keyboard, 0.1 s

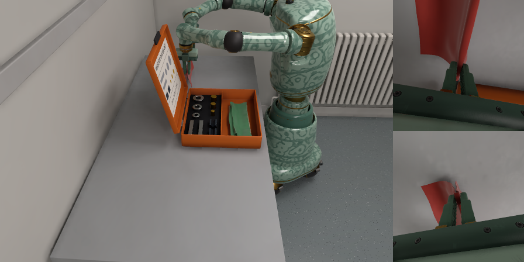R -47 757 1659, -1 100 0, 99 1 -12, 10. L -67 758 1445, 0 100 -1, 99 0 -12, 9. Base. Camera 861, -2 62 78, 100 2 0

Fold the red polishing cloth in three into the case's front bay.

R> d5 r8 w1 x9 L> d6 r8 x9
